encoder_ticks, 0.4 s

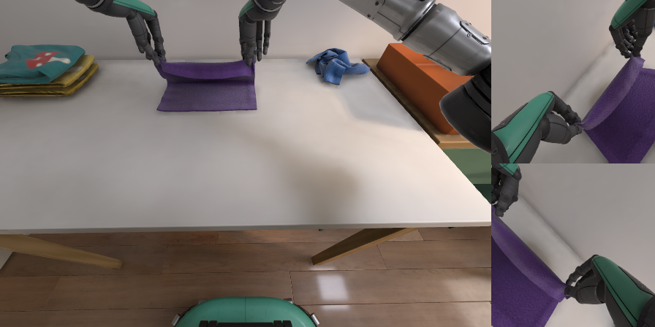R joints 113 18 -74 70 61 -73 37, 730 -9 885, 7 1 -100, 97 25 7, 0, tips 17 40 126, 22 57 127, 2 48 126, -13 47 121, -28 49 109. L joints -37 135 61 82 102 -48 17, 717 218 894, 7 -3 -100, -95 30 -8, 0, tips 17 -37 125, 23 -53 126, 7 -51 127, -13 -47 122, -28 -49 110. Torso joints 81. Base. Head 0 32. Camera 245 0 1086, 59 0 -80, 0 -100 0
3335,2249,1201,2841,2743,1222,2473,0,17,40,126,22,57,127,2,48,126,-13,47,121,-28,49,109,1633,3579,2744,2975,3207,1498,2237,0,17,-37,125,23,-53,126,7,-51,127,-13,-47,122,-28,-49,110,81,0,0,2048,2047,2412

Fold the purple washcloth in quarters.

3317,2273,1198,2908,2749,1173,2520,0,20,80,105,19,34,117,5,38,120,-13,47,121,-28,49,109,1654,3546,2711,3059,3178,1483,2298,0,20,-76,105,18,-29,115,5,-37,119,-13,-47,122,-28,-49,110,81,0,0,2048,2048,2412
